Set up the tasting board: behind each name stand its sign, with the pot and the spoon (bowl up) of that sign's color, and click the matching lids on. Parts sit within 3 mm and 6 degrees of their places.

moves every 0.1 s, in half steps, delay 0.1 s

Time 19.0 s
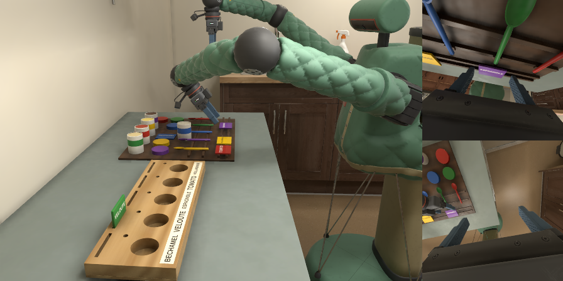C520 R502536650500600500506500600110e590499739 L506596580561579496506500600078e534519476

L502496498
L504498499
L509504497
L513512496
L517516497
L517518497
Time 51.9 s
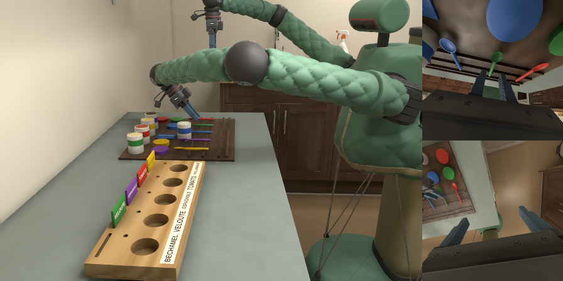C520 R502536650500600500506500600110e590499739 L487595582562578496506500600028e528527484

hold
hold
hold
L503498496
L503498492
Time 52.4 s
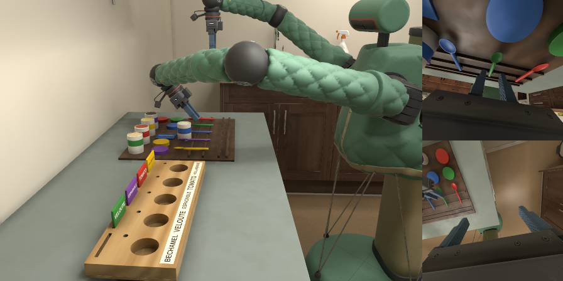C520 R502536650500600500506500600110e590499739 L487595582562579496506500600028e528528484

hold
hold
hold
hold
hold
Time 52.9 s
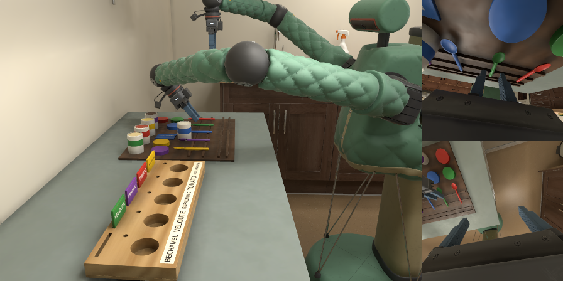C520 R502536650500600500506500600110e590499739 L487595581562579496506500600028e528528483

hold
hold
hold
hold
hold
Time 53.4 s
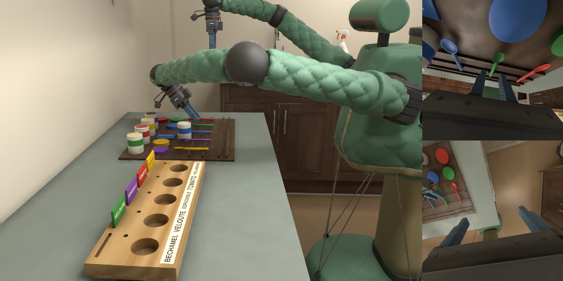C520 R502536650500600500506500600110e590499739 L487595581562579496506500600028e528528483

hold
hold
L509506497
L516516499
L519522497
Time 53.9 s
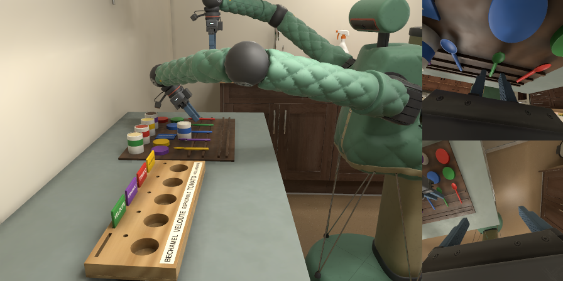C520 R502536650500600500506500600110e590499739 L488596581562579496506500600028e528528482

L519520495
L517516497
L512510498
L509504497
L505500497
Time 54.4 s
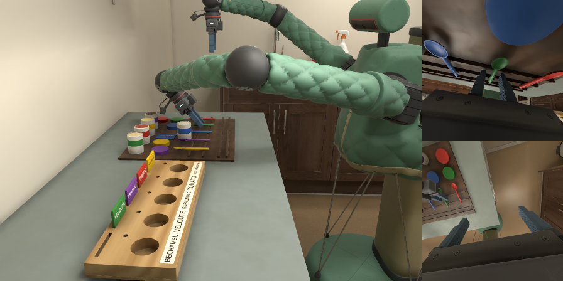C520 R502536650500600500506500600110e590499739 L492601581562579496506500600028e528530480

L504500499
L502498498500500500471
hold
hold
hold
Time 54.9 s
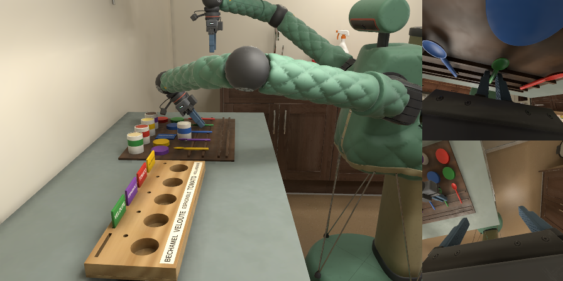C520 R502536650500600500506500600110e590499739 L492602581562578496506500600007e528531480

hold
L502492498e496500514
L502482498502502502500
L501464496501502506500
L499448492502500511500
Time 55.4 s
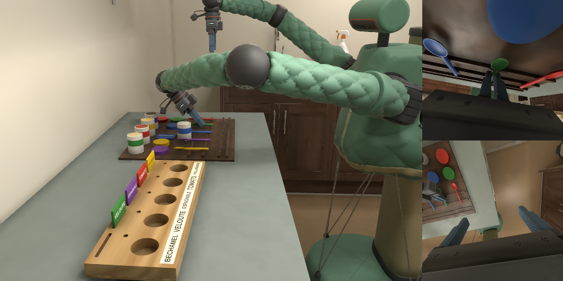C520 R502536650500600500506500600110e590499739 L492600581561579496506500600007e529529481

L496440475503500517500
L493442456503502521500e524466467
L489454431504502525500e533468449
L486468413504502527500e539480431
L482480396504502527500e543494420
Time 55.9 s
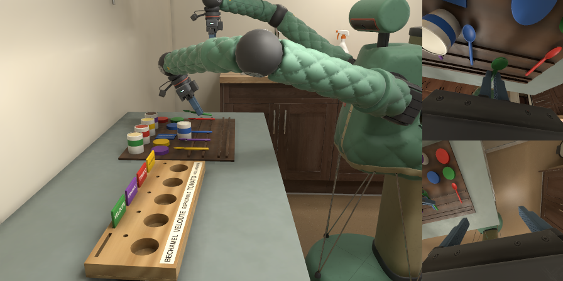C520 R502536650500600500506500600110e590499739 L489586569545589498508498600007e539518465

L483486394504502525500e543502420
L483486392504502525500e548504419
L483486392502502527500e551506421
L483484392502502527500e553512423
L481484392504502527500e557516424
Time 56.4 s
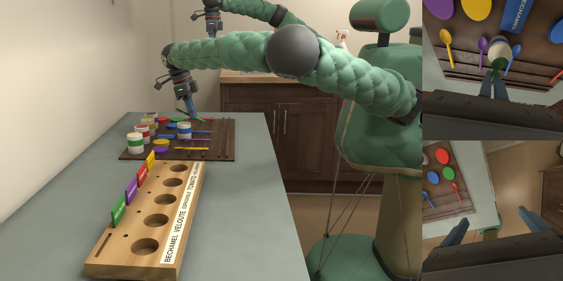C520 R502536650500600500506500600110e590499739 L484583541522598500510497599007e555518440

L481484392504502527500e558520426
L481486390504502527500e560524429
L483484392504502527500e560526433
L483484392502502527500e561530435
L482484396502504527500e560532443
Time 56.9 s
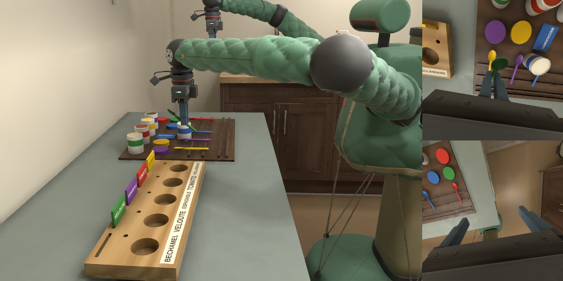C520 R502536650500600500506500600110e590499739 L479580513499600504513496599007e571522423

L482482396504502527500e562536445
L483482394504502527500e563538447
L483480394504502527500e563538451
L482482396504502527500e557540459
L482482396502502527500e555542462
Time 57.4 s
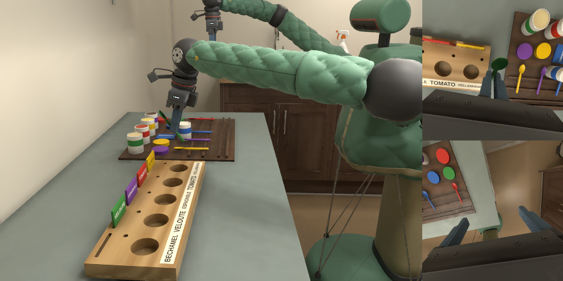C520 R502536650500600500506500600110e590499739 L474576484474596508516496599007e591532406

L484482396502502527500e554542466
L484482398504502527500e553538470
L484488398504502527500
L482494396504502527500
L484508400504502527500
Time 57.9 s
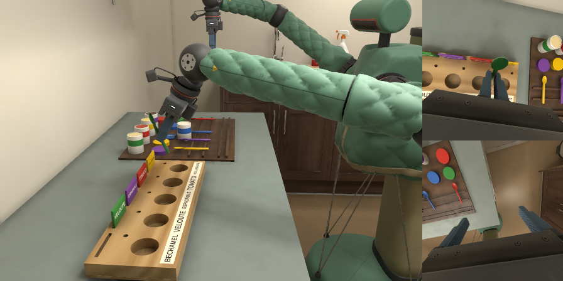C520 R502536650500600500506500600110e590499739 L469572455451587512519497598007e609544395

L483520402504500527500
L485530404504500527500
L487532407502502527500
L490534413502502525500
L490532425502502523500
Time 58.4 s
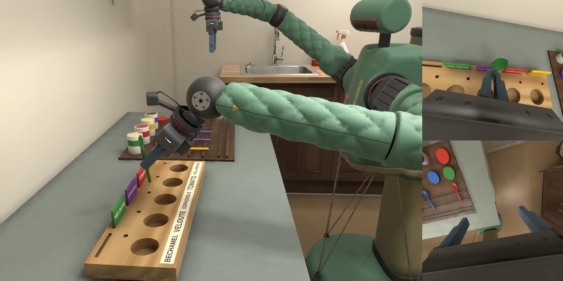C520 R502536650500600500506500600110e590499739 L463580425430570516522499598007e626559389

L493526446503500517500
L496518465502500511500
L498510486
L500502498
L504498503
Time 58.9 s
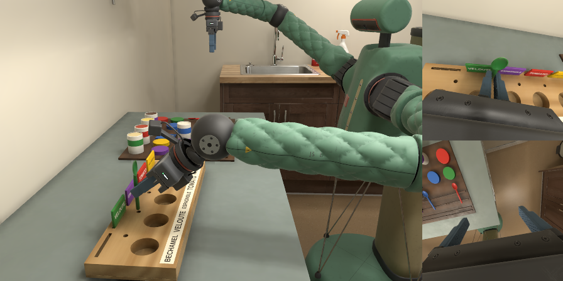C520 R502536650500600500506500600110e590499739 L461586413423562518523500597007e629561389

hold
hold
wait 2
L502496502
L501496506
L501494506
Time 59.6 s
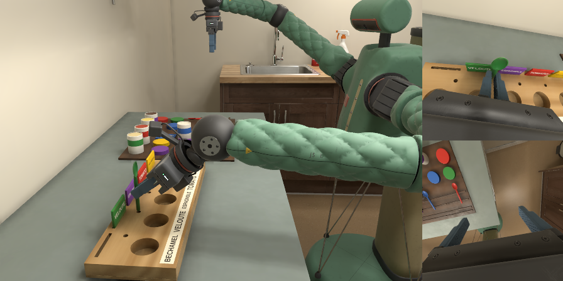C520 R502536650500600500506500600110e590499739 L462587413423562518522500597007e629561389

hold
hold
hold
L504500503
L504502503
L502504502
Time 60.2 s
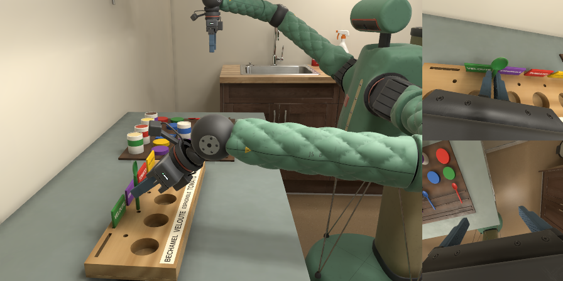C520 R502536650500600500506500600110e590499739 L462587414423562518522500597007e629561388

L502504502
L502504502
L502502502
L502500502
hold
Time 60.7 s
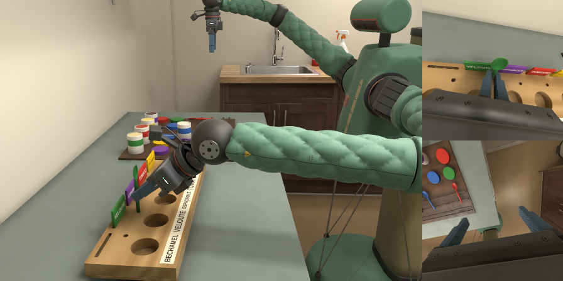C520 R502536650500600500506500600110e590499739 L461589414423562518522500597007e629562389

hold
hold
hold
L504504503
L504512503
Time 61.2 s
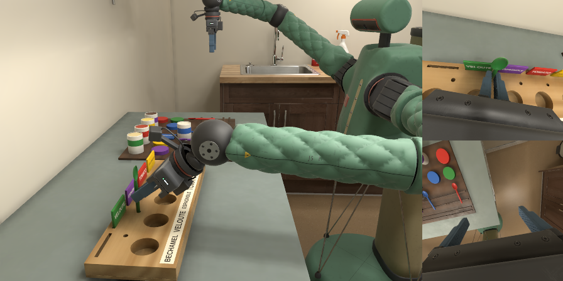C520 R502536650500600500506500600110e590499739 L461589414423562518522500597007e629562388

L502516502
L502514502
L502508502
L504504503500500500517
hold
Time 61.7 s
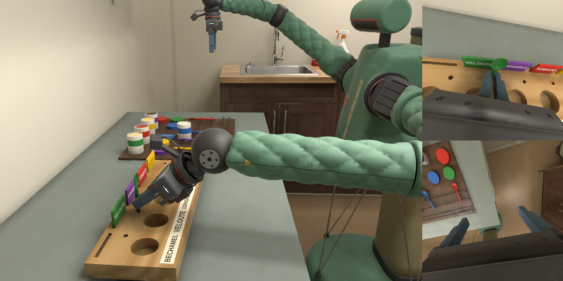C520 R502536650500600500506500600110e590499739 L461594414423562518522500597007e630562388

hold
hold
hold
L506492499
L514486500
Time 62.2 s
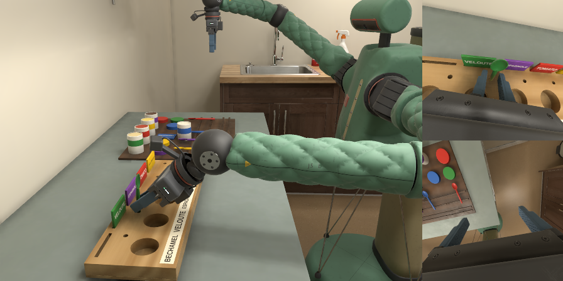C520 R502536650500600500506500600110e590499739 L462594414424562518522499597024e630562388

L528476502
L539468506498500498500
L554462519497500491500
L563458535498498486504
L562462555497498481500
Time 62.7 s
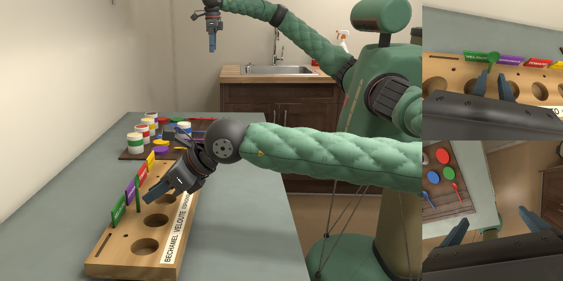C520 R502536650500600500506500600110e590499739 L470589415425564517522500597024e636564387

L551472571496498477500
L535482587498498475500
L520490601498498475500
L509496605496500475500e429458515
L505498608496500475500e420450518
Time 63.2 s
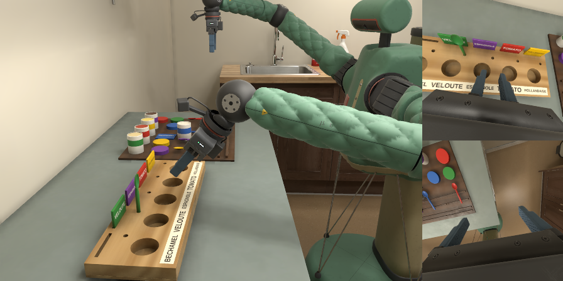C520 R502536650500600500506500600110e590499739 L481583436439578514520498598028e633562388

L503496610496498475500e413444522
L505498608498498475500e410446528
L504496610498498475500e410442532
L505498608496498477500
L504498610496498477500
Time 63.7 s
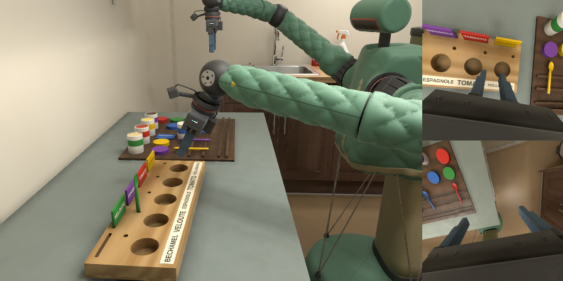C520 R502536650500600500506500600110e590499739 L482583464459590510517497598028e612548394

L505498608498498475500
L505498608498498475500e402446557
L505496608496498475500e403446563
L504494610496500477500e404452568
L505498608498500477500e405460572
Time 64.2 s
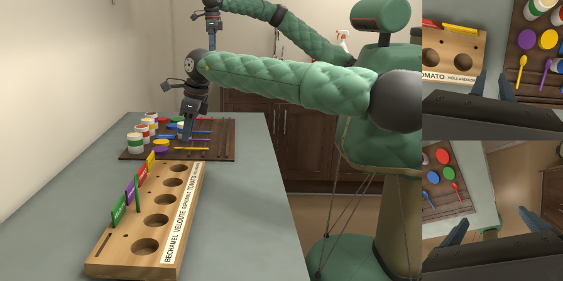C520 R502536650500600500506500600110e590499739 L483583497482598506514497599028e584532410

L505496608498498475500e406460578
L505496608498498475500e407466584
L505496608498498477500e411474587
L504494610496498477500e412476593
L505494608496498477500e413482597
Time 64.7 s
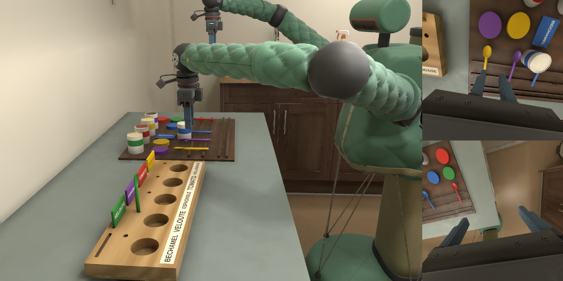C520 R502536650500600500506500600110e590499739 L483583523503600503512497599028e566524426

L505494608498498475500e419488598
L505496606498498477500e425492599
L505498606498498477500e426498604
L505496608498498475500e428504608
L505500604498498477500e434512607
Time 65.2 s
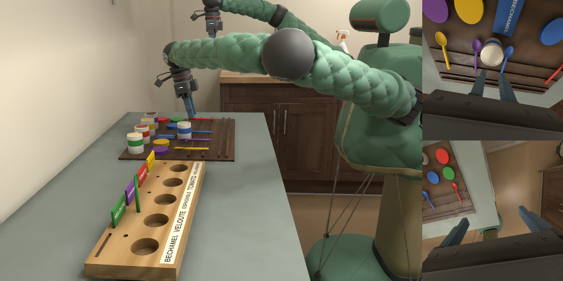C520 R502536650500600500506500600110e590499739 L484583556527596500509498600028e543519457

L510508603498498477500e438520607
L510514601498498477500e442526608
L510522599498498477500e444536606
L512526599498498477500e448540609
L511530593498498477500e455544604
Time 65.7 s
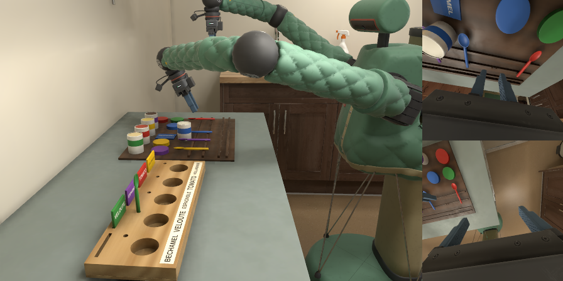C520 R502536650500600500506500600110e590499739 L486587585548588497507499600028e529524484

L511528583497498479500e462548595
L510524566499498484500e471542580
L507520544500498490500
L506510523
L505506507500500498500
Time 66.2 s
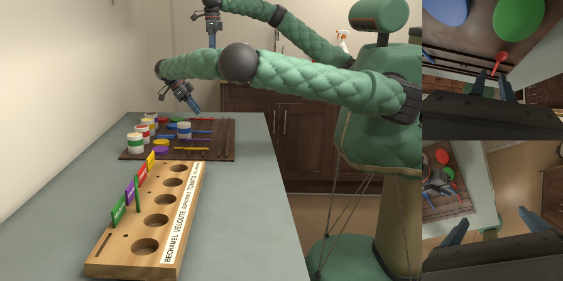C520 R502536650500600500506500600110e590499739 L487594603561579497506500600028e524530499

hold
L500500498
hold
hold
hold
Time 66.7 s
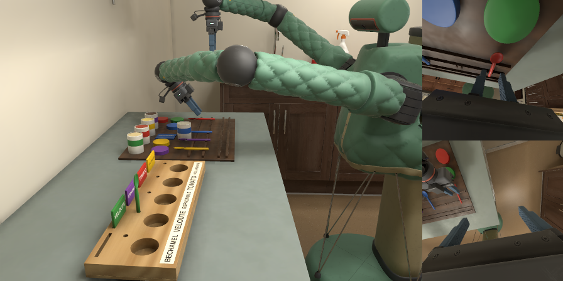C520 R502536650500600500506500600110e590499739 L488595604562579496506500600028e523531501

hold
L503496496
L503496492
hold
hold
L502498498
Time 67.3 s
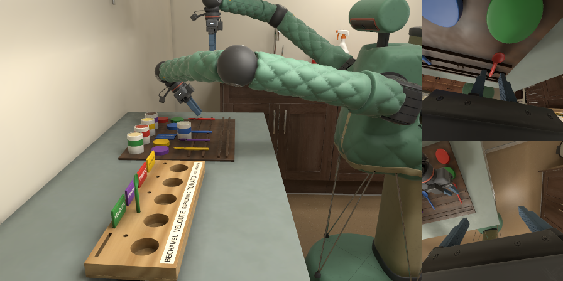C520 R502536650500600500506500600110e590499739 L488595603562579496506500600028e523531500

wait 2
L509506497
L517514497
L519520495
L521520495
L517516497
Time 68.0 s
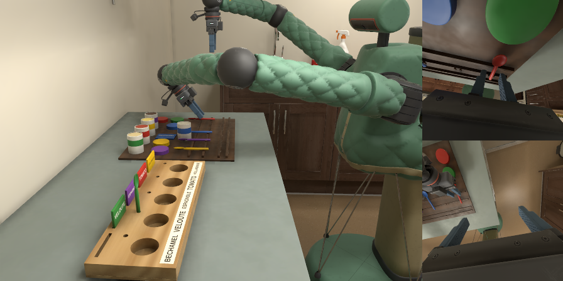C520 R502536650500600500506500600110e590499739 L491599603561579496506500600028e523533498

L512512498500502500500
L509508497
Le496508514
L503498496
hold
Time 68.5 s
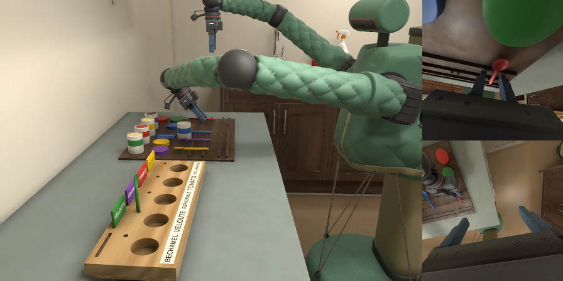C520 R502536650500600500506500600110e590499739 L493602603561579496507500600028e523533497

L502496498500500500472
hold
hold
L502498498
hold
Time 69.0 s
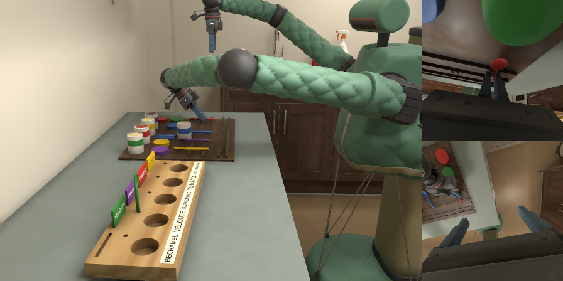C520 R502536650500600500506500600110e590499739 L493602603562579496507500600007e523533498

L503492496
L501486494502500502500
L498474486501500506500
L498462473502500511500
L494454452503502517500e516470464
